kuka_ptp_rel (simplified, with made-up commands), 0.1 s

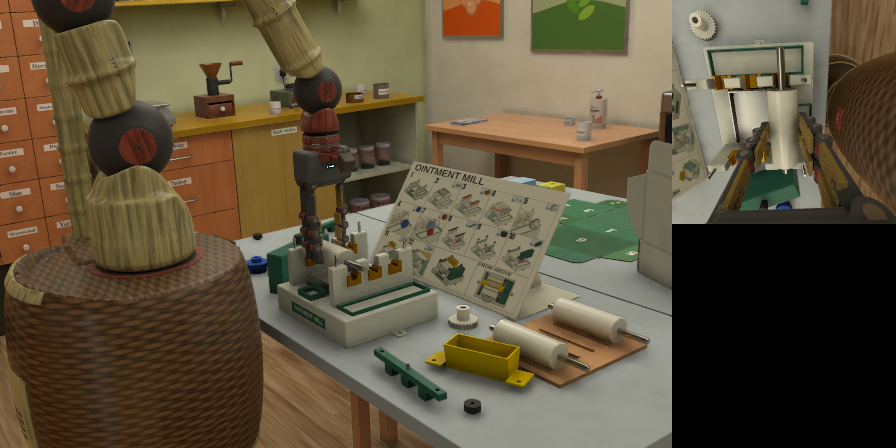R joints 4 -14 42 125 0 27 -100, 347 -22 849, 0 0 -100, -100 -9 0, 42. Torso joints 147. Base. Camera -219 -1152 1254, 44 85 -28, 88 -47 -6

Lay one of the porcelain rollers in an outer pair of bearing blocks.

PTP_REL {A1 0.18, A2 0.19, A3 0.22, A4 -0.06, A5 0.00, A6 -0.36, A7 -0.18}
GRIP(30.7)
